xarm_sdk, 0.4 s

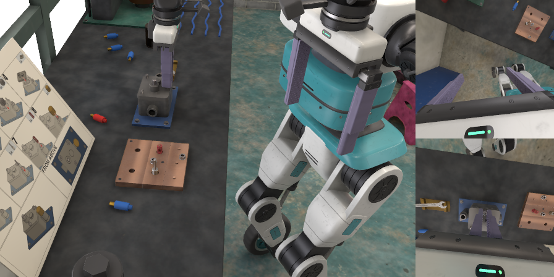R 417 -199 91, 0 0 -100, 52 86 0, 12. L 370 310 305, 0 0 -100, 0 -100 0, 128. Base. Camera 802 740 727, -37 -68 -63, -90 44 6
right.set_servo_cartesian([416.5, -199.0, 91.1, -180.0, -0.1, 148.9])
right.set_gripper_position(78)
left.set_servo_cartesian([369.9, 309.7, 305.0, 180.0, -0.1, 0.0])
left.set_gripper_position(850)
base.move(0.0, 0.0, 0.0)

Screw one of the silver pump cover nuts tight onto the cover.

right.set_servo_cartesian([416.5, -199.0, 90.1, -179.9, 0.0, 143.3])
right.set_gripper_position(178)
left.set_servo_cartesian([370.1, 309.8, 304.7, 180.0, 0.0, 0.0])
base.move(-0.1, 0.0, 0.0)
